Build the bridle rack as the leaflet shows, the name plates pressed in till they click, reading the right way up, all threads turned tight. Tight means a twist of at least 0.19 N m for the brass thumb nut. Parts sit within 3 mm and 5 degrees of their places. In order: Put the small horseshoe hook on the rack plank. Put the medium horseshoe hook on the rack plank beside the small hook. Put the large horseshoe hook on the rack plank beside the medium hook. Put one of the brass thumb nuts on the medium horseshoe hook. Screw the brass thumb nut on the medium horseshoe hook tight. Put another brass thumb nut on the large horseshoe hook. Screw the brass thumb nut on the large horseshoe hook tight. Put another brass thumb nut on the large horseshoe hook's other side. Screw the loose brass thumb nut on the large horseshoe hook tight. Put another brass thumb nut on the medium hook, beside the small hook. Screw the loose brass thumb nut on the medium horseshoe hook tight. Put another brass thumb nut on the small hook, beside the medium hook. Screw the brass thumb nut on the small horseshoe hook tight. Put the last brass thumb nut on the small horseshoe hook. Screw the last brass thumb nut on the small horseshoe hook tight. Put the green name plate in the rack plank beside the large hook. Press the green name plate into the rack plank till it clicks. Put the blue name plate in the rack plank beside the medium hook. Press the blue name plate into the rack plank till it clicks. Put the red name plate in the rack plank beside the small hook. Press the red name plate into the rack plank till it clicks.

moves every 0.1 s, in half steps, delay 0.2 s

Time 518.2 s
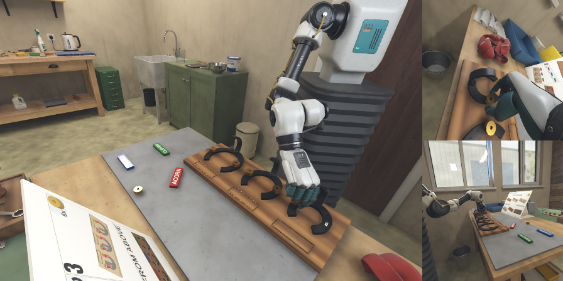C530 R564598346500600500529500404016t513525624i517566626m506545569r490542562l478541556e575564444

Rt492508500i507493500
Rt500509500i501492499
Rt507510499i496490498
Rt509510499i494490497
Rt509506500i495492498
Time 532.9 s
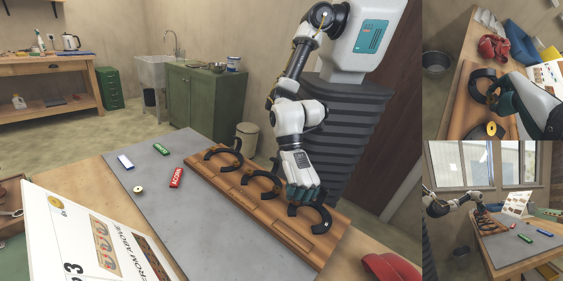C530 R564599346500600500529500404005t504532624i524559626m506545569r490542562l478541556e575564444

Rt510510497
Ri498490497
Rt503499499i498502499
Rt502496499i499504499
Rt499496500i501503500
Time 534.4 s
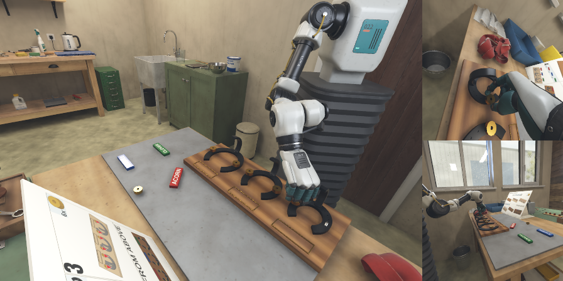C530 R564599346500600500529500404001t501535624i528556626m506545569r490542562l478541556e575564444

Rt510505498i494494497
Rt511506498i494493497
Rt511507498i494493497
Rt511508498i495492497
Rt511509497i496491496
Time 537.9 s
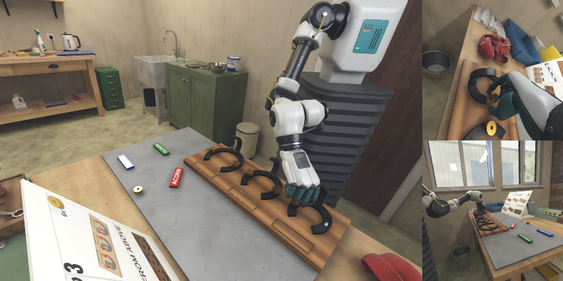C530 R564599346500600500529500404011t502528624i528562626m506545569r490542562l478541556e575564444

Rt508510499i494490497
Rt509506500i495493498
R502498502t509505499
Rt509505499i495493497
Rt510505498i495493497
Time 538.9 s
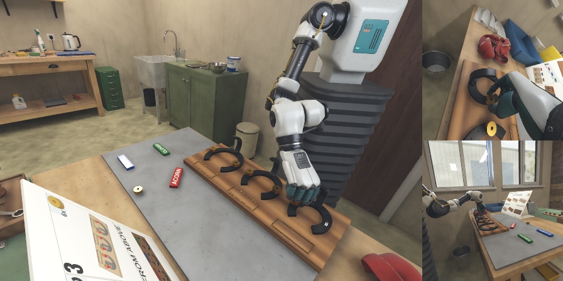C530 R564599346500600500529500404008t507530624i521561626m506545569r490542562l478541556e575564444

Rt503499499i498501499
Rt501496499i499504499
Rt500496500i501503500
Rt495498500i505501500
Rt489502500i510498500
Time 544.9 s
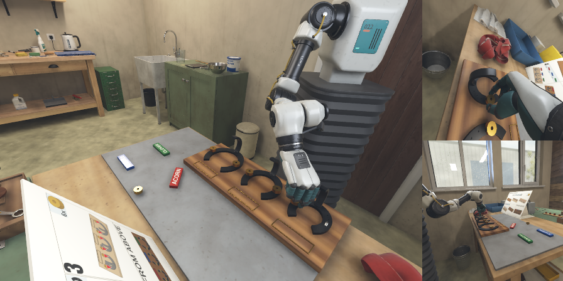C530 R564599346500600500529500404010t512529624i517562626m506545569r490542562l478541556e575564444

Rt500496500i500503500
Rt496498500i504502500
Rt490501500i509499500
R502498500t487505500i513495500
Rt488507500i511493500
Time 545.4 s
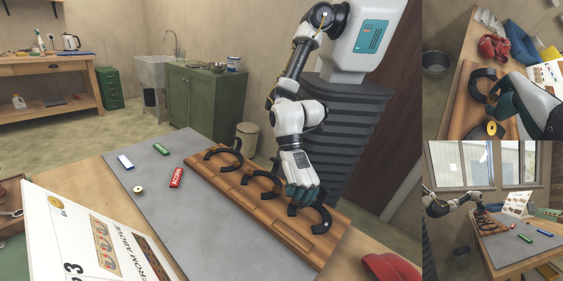C530 R564599346500600500529500404015t512525624i518566626m506545569r490542562l478541556e575564444

Rt495508500i505492499
Rt503509499i498491498
Rt508510499i494490497
Rt509507500
Ri495493498
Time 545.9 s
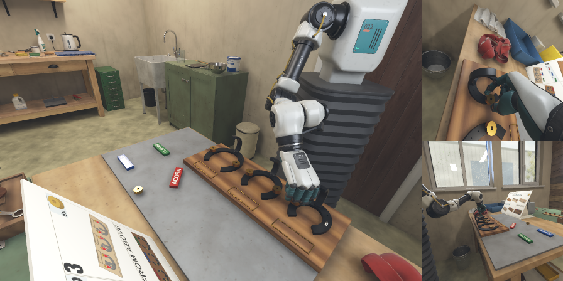C530 R564599346500600500529500404002t500534624i529557626m506545569r490542562l478541556e575564444

Rt509506499
Rt510506498i495493497
Rt511506498i495493497
Rt511506498i494493497
R502496502t511507498i494492497
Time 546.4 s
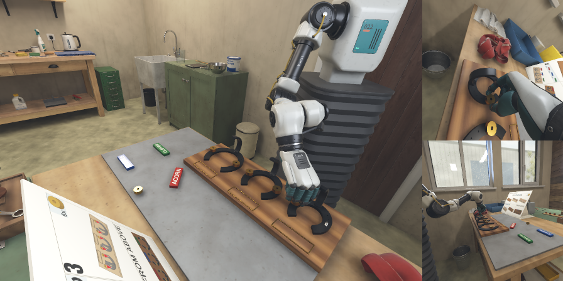C530 R564599346500600500529500404003t503533624i526558626m506545569r490542562l478541556e575564444

Rt511509497i495492496
Rt510510497i496491496
Rt505500499i497500499
Rt502498500i498502500
Rt501496500i500504500
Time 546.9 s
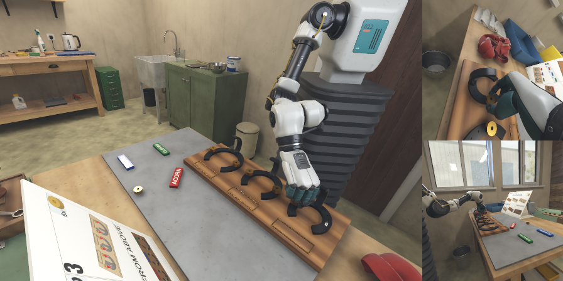C530 R564599346500600500529500404010t513529624i516562626m506545569r490542562l478541556e575564444

Rt498497500i502503500
Rt493499500i507500500
Rt488504500i512496500
Rt487507500i513493500
Rt492508500i507493500
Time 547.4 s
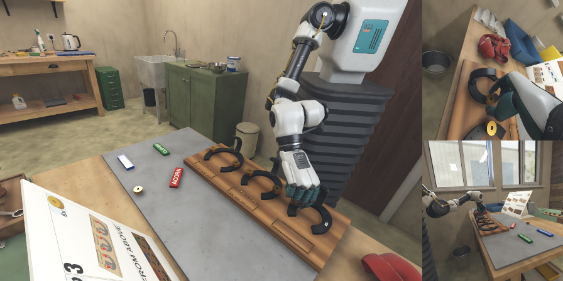C530 R564599346500600500529500404015t509525624i520566626m506545569r490542562l478541556e575564444

Rt500509500i500492499
Rt506510499i495490497
Rt508510499i494490497
Rt509506500i495492498
Ri495493498
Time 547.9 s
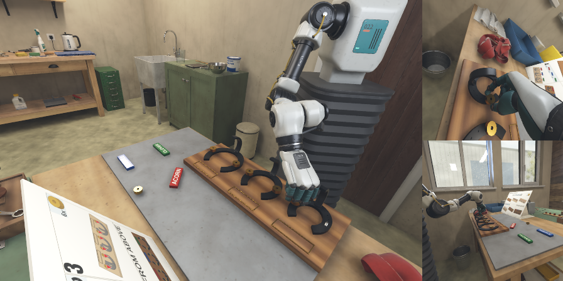C530 R564599346500600500529500404001t502535624i528557625m506545569r490542562l478541556e575564444

Rt509505499i495493497
Rt510506498i494493497
Rt511506498i494493497
Rt511507498i494493497
Rt511508497i495492496
Rt510510497
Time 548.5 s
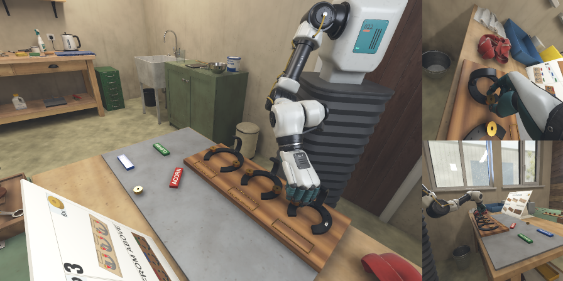C530 R564599346500600500529500404005t504532624i523559626m506545569r490542562l478541556e575564444

Ri498490497
Rt503499500i498501500
Rt502496500i499504500
Rt500496500i501503500
Rt495498500i505501500
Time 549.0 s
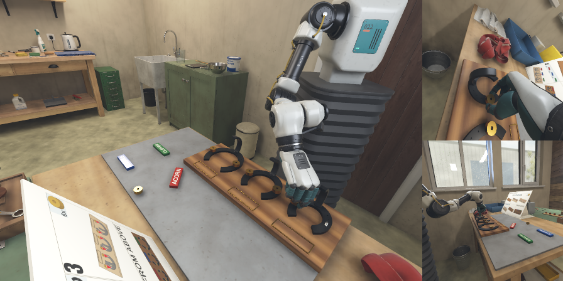C530 R564599346500600500529500404011t513528624i515563626m506545569r490542562l478541556e575564444

Rt489502500i510498500
Rt487506500i513494500
Rt490508499i510493499
Rt497509499i503492499
Rt504509499i497491498
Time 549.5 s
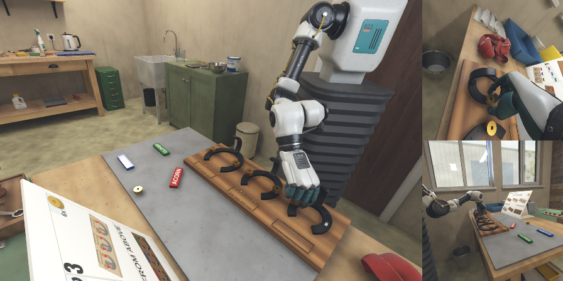C530 R564599346500600500529500404012t504527624i525563626m506545569r490542562l478541556e575564444

Rt508510499i494490497
Rt509506500i495492498
Ri495493498
Rt509506499
Rt510506499i495493497
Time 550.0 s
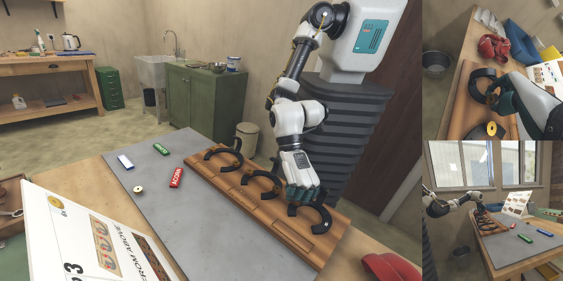C530 R564599346500600500529500404002t502534624i527557626m506545569r490542562l478541556e575564444

Rt511506498i494493496
Rt512506498i494493497
Ri494492497
Rt510509498i495491497
Rt509510497
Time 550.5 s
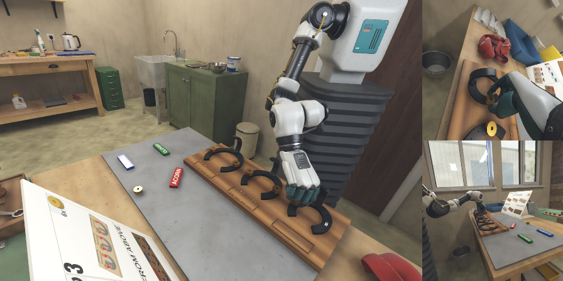C530 R564599346500600500529500404007t506530624i522560626m506545569r490542562l478541556e575564444

Rt504500499i497500499
Rt502497499i499503499
Rt501496500i500504500
Rt497498500i503502500
Rt492501500i509500500
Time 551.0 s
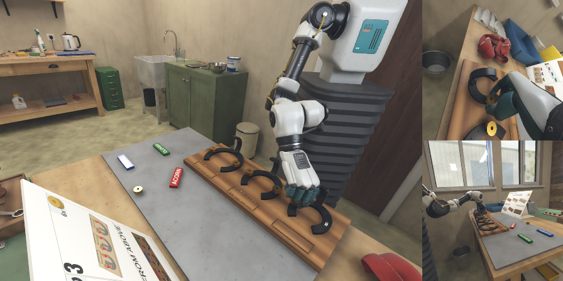C530 R564599346500600500529500404013t513527624i515564625m506545569r490542562l478541556e575564444

Rt487505500i512496500
Rt488507500i512493500
Rt494508500i506492500
Rt501509500i499491499
Rt507510499i494490497
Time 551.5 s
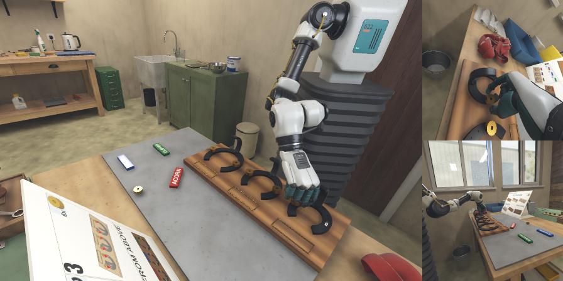C530 R564599346500600500529500404008t500530624i529561626m506545569r490542562l478541556e575564444

Rt508509499i494490497
Rt509506500i495493498
Rt509505499
Rt510505499i495493497
Rt510506498i494493496
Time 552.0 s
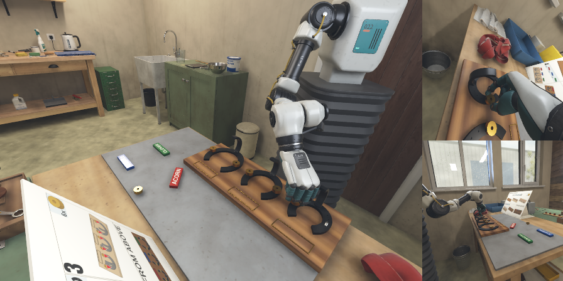C530 R564599346500600500529500404002t502534624i527557626m506545569r490542562l478541556e575564444

Rt511506498i494493496
Rt511507498i494492497
Rt511509498i495491497
Rt510510497
hold
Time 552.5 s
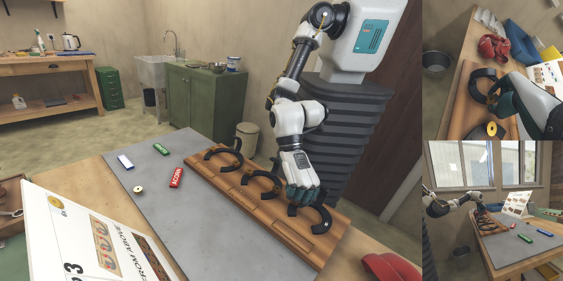C530 R564599346500600500529500404009t508529624i519561626m506545569r490542562l478541556e575564444

Rt503499499i499501499
Rt501496499i499504499
Rt499496500i501504500
Rt494499500i506501500
Rt488503500i511497500
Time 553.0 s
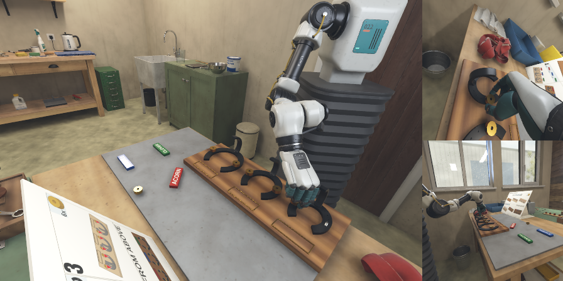C530 R564599346500600500529500404014t514526624i516565625m506545569r490542562l478541556e575564444

Rt486507500i512494500
Rt491508500i509493500
Rt498508500i502492499
Rt505510499i496490498
R502498502t509510499i494490497
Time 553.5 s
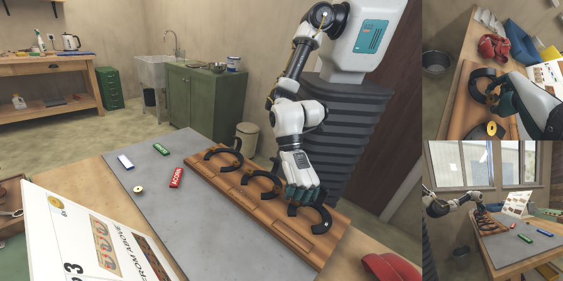C530 R564599346500600500529500404006t499531624i530560626m506545569r490542562l478541556e575564444

Rt509506500i495492498
Ri496493498
Rt509505499i495493497
Rt510505499i494493497
Rt511505498i494493497
Rt512507498i494493497
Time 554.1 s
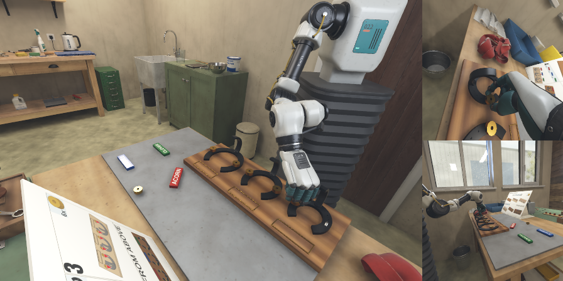C530 R564599346500600500529500404002t502534624i527557626m506545569r490542562l478541556e575564444

Rt512508497i495492496
Ri495491496
Rt509510497i497490497
Rt503499500i497500500
Rt502496500i500503500
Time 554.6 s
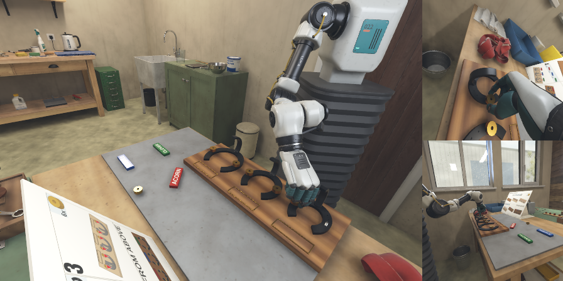C530 R564599346500600500529500404010t511529624i518562626m506545569r490542562l478541556e575564444

Rt500496500
Rt496498500i504502500
Rt490501500i509499500
Rt487505500i513495500
Rt488507500i511493500
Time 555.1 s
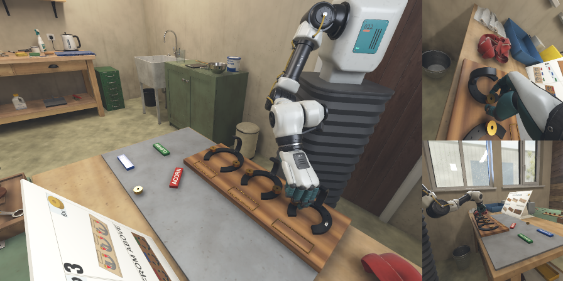C530 R564599346500600500529500404015t513525624i517566626m506545569r490542562l478541556e575565444

Rt495508500i505492499
Rt503510499i498491498
Rt508511499i494489497
Rt509506500i494492498
hold
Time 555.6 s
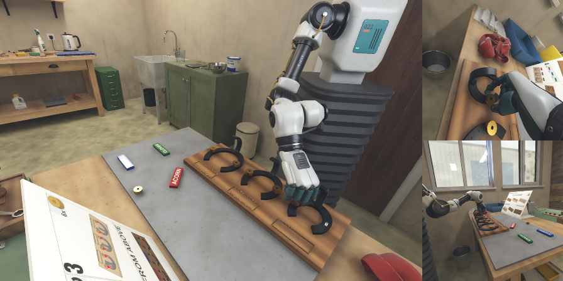C530 R564599346500600500529500404002t500534624i530557625m506545569r490542562l478541556e575565444

Rt509505499i495493497
Rt510506499i495493497
Rt510506498i494493497
Rt511507498i494493497
Rt511508497i494492496
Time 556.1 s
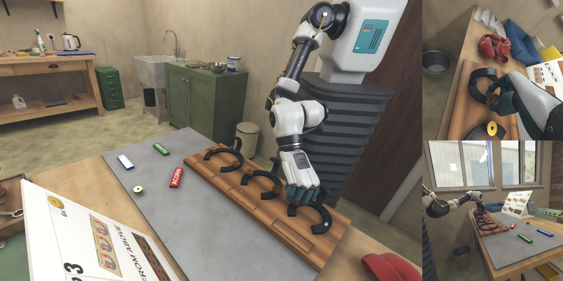C530 R564599346500600500529500404004t503533624i525559626m506545569r490542562l478541556e575565444

Rt511509497
Ri497490497
Rt504500500i497499500
Rt502498500i498502500
Rt501496499i499503499
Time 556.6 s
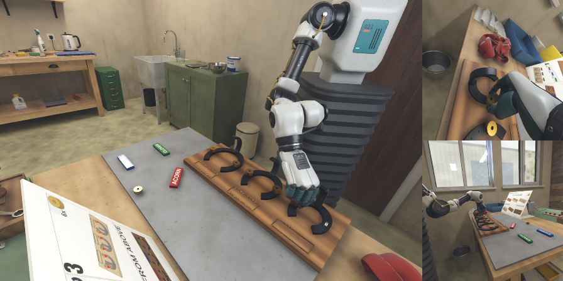C530 R564599346500600500529500404010t512529624i517563626m506545569r490542562l478541556e575565444

Rt498497499i502502499
Rt493499500i508500500
Rt488503500i512496500
Rt487507500i512493500
Rt492508500i507493500
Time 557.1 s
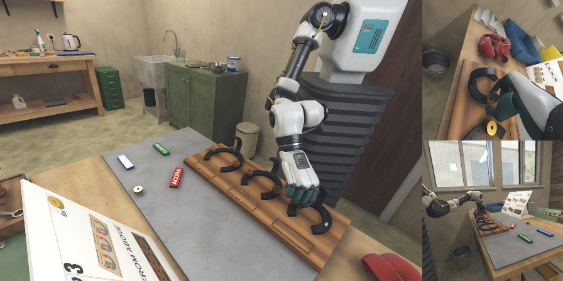C530 R564599346500600500529500404015t511525624i518566626m506545569r490542562l478541556e575564444

Rt500509500i501492499
Rt506510500i495490498
Rt509510499i494490497
Rt509506500i495492498
Rt509505499i496493497
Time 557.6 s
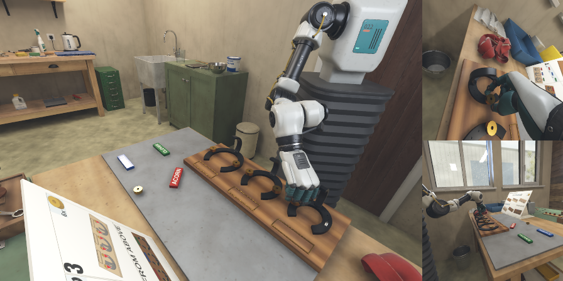C530 R564599346500600500529500404001t501535624i529557626m506545569r490542562l478541556e575565444

Rt509505499i495493497
Rt510505498i494493496
Rt511506498i494493497
Rt511507498i494492497
Rt511508498i495492497
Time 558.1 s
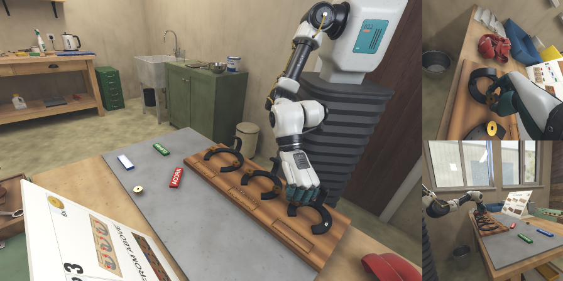C530 R564599346500600500529500404004t504533624i525559626m506545569r490542562l478541556e575565444

Rt510509498i495491497
Rt509510497
Rt503499499i498501499
Rt501496499i500503499
Ri501503500
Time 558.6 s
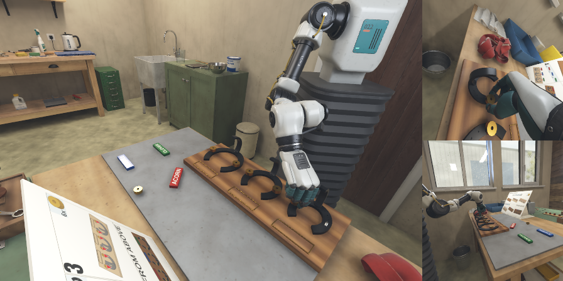C530 R564599346500600500529500404010t513529624i516563626m506545569r490542562l478541556e575564444

Rt495498500i505501500
Rt489502500i510498500
Rt486506500i513494500
Rt490508500i510493500
Rt497508500i503492499
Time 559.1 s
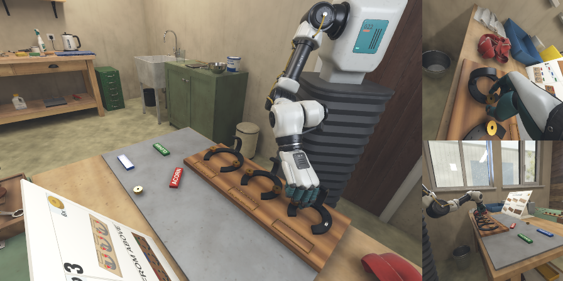C530 R564599346500600500529500404015t509525624i521565626m506545569r490542562l478541556e575565444

Rt504509500i497491498
Rt508510499i494490497
Rt509506500i495492498
Ri495493498
Rt509505499i495493497
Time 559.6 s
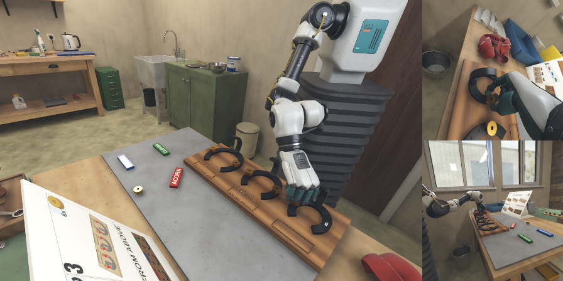C530 R564599346500600500529500404001t502535624i528557626m506545569r490542562l478541556e575565444

Rt509505499i494493497
Rt510506498i494493497
Rt511507498i494492497
Rt511508497i495492496
Rt511509497i496491496
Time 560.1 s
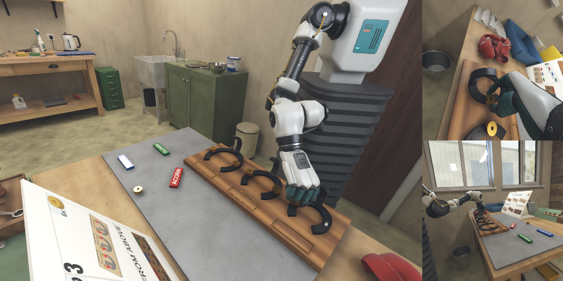C530 R564599346500600500529500404006t505531624i523560626m506545569r490542562l478541556e575565444

Ri497490497
Rt504500500i498500500
Rt502497500i499502500
Rt501496500i500503500
Rt497497500i503502500
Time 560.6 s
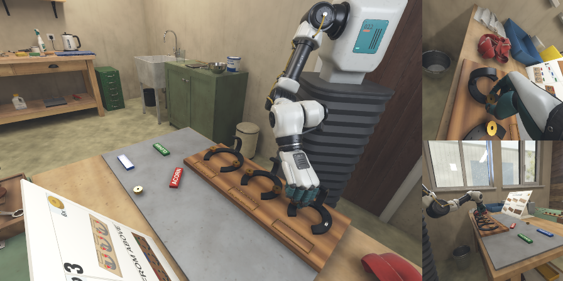C530 R564599346500600500529500404011t514528624i516564626m506545569r490542562l478541556e575564444

Rt491500500i508499500
Rt486505500i512496500
Rt487507499i512493499
Rt494508499i506493499
Rt502509500i499491499
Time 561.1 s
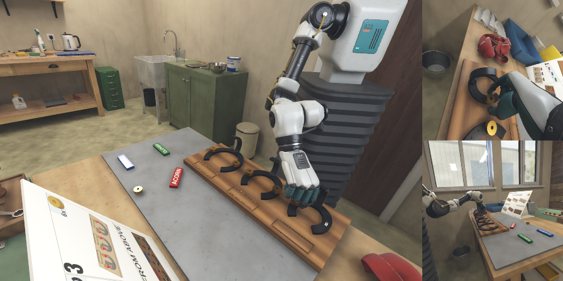C530 R564599346500600500529500404012t503527624i526563626m506545569r490542562l478541556e575565444

Rt508510500i495490498
Rt508509499i494490497
Rt509506499i495492497
Rt509505499i495493497
Rt510505499i495493497
Rt510506499i494493497
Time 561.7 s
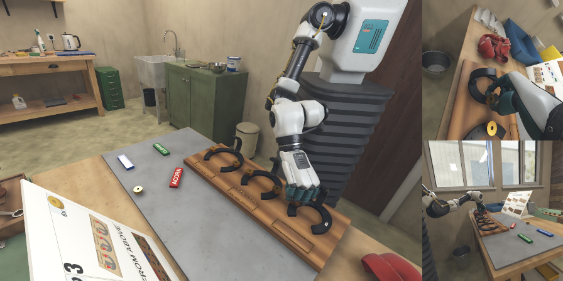C530 R564599346500600500529500404001t502535624i527557626m506545569r490542562l478541556e575565444

Rt511506498i494493497
Rt511507498i494492497
Rt511508497i495491496
Rt509510497
R502498502t508511497i499490497
